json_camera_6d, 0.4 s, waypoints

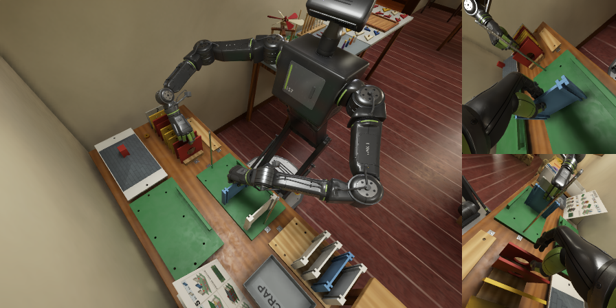R -208 -76 1008, -1 58 81, 64 63 -44, 28, tips 15 25 124, 24 68 126, 7 68 125, -10 41 65, -21 39 59. L 27 125 911, -16 61 78, 67 64 -36, 4, tips 15 -36 124, 24 -55 126, 6 -55 126, -10 -43 56, -22 -42 51. Base. Camera 939, 4 -57 -82
{"right": {"position": [-0.208, -0.076, 1.008], "rotation": [0.768, -0.515, 0.381, 0.641, 0.629, -0.440], "gripper": 0.028, "thumb": [0.015, 0.025, 0.124], "index": [0.024, 0.068, 0.126], "middle": [0.007, 0.068, 0.125], "ring": [-0.010, 0.041, 0.065], "little": [-0.021, 0.039, 0.059]}, "left": {"position": [0.027, 0.125, 0.911], "rotation": [0.722, -0.467, 0.510, 0.673, 0.644, -0.364], "gripper": 0.004, "thumb": [0.015, -0.036, 0.124], "index": [0.024, -0.055, 0.126], "middle": [0.006, -0.055, 0.126], "ring": [-0.010, -0.043, 0.056], "little": [-0.022, -0.042, 0.051]}, "base": [0.000, 0.000, 0.000]}

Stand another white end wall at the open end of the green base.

{"right": {"position": [-0.208, -0.076, 1.008], "rotation": [0.768, -0.515, 0.381, 0.641, 0.630, -0.439], "gripper": 0.028, "thumb": [0.015, 0.026, 0.124], "index": [0.023, 0.068, 0.126], "middle": [0.007, 0.069, 0.125], "ring": [-0.010, 0.041, 0.065], "little": [-0.021, 0.039, 0.059]}, "left": {"position": [0.030, 0.110, 0.887], "rotation": [0.719, -0.470, 0.512, 0.677, 0.641, -0.362], "gripper": 0.021, "thumb": [0.015, -0.029, 0.124], "index": [0.024, -0.065, 0.126], "middle": [0.006, -0.065, 0.125], "ring": [-0.010, -0.041, 0.062], "little": [-0.022, -0.041, 0.055]}, "base": [0.000, 0.000, 0.000]}
